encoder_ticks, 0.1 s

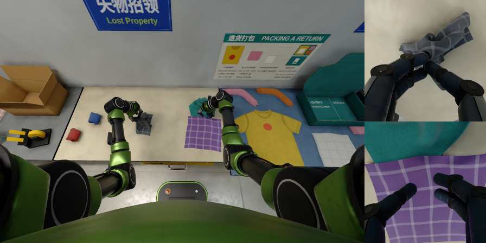R joints 1 20 66 40 -81 88, 606 -162 883, 7 -1 -100, -10 -100 0, 22, tips 0 -20 146, 12 19 147, -12 19 146. L joints 15 8 91 34 -76 118, 558 291 932, 4 3 -100, 71 -70 0, 0, tips 0 7 145, 12 -5 147, -12 -4 146. Torso joints 768. Base. Head 0 62. Camera 99 0 1754, 47 0 -88, 0 -100 0
2061,2271,2801,2507,1131,3048,22,0,-20,146,12,19,147,-12,19,146,2221,2135,3081,2432,1186,3386,0,0,7,145,12,-5,147,-12,-4,146,768,0,0,2048,2048,2754

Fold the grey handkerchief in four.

2061,2271,2801,2506,1131,3048,22,0,-20,145,12,19,146,-12,19,146,2262,2119,3109,2461,1101,3282,0,0,-6,139,12,6,141,-12,6,141,768,0,0,2048,2050,2754
